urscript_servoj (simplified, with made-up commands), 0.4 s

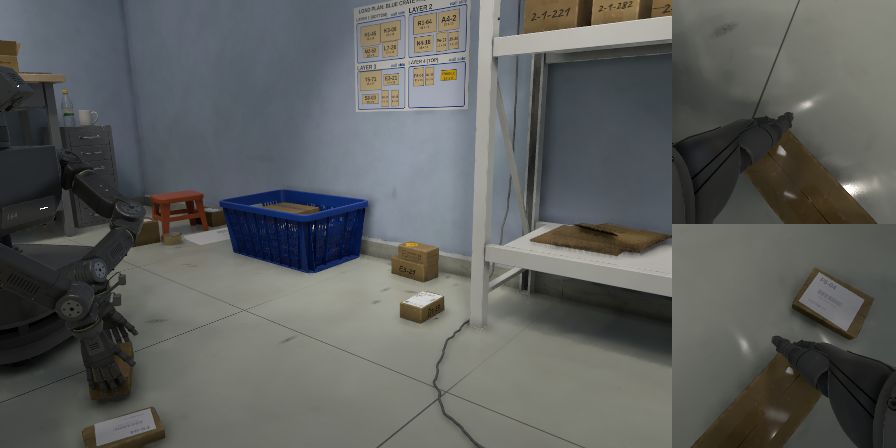R joints 80 45 -121 77 -77 40 -99, 517 -229 90, -27 67 -69, 51 -50 -69, 24, tips 57 74 73, 27 108 93, 4 115 99, -17 108 94, -38 92 81. L joints 59 -5 -99 72 -133 74 25, 464 -141 88, 48 -54 -69, 22 -69 69, 22, tips 54 -76 72, 27 -107 93, 5 -113 100, -17 -107 95, -38 -91 82. Torso joints 58. Base. Camera 1305 -1197 673, -21 95 -22, 98 21 -3
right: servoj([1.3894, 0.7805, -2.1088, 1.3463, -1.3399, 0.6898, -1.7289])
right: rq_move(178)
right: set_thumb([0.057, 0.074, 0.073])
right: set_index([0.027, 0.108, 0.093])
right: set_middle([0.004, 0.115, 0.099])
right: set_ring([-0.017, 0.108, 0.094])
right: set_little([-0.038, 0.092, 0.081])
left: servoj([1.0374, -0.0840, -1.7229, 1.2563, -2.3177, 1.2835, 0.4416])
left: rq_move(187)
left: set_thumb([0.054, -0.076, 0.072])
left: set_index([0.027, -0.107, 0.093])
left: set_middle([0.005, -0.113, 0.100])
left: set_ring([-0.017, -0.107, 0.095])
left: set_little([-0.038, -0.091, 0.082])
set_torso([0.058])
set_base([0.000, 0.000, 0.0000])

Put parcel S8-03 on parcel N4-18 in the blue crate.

right: servoj([1.5990, 0.8974, -2.0947, 1.5547, -1.3541, 0.8555, -1.6338])
right: rq_move(227)
right: set_thumb([0.058, 0.074, 0.073])
right: set_index([0.026, 0.101, 0.097])
right: set_middle([0.005, 0.111, 0.101])
right: set_ring([-0.016, 0.103, 0.097])
right: set_little([-0.037, 0.087, 0.085])
left: servoj([1.2129, -0.0406, -1.6557, 1.4691, -2.1842, 1.4338, 0.5076])
left: rq_move(239)
left: set_thumb([0.050, -0.079, 0.070])
left: set_index([0.027, -0.103, 0.096])
left: set_middle([0.005, -0.110, 0.102])
left: set_ring([-0.017, -0.103, 0.097])
left: set_little([-0.038, -0.089, 0.083])
set_base([0.000, 0.000, -0.0004])
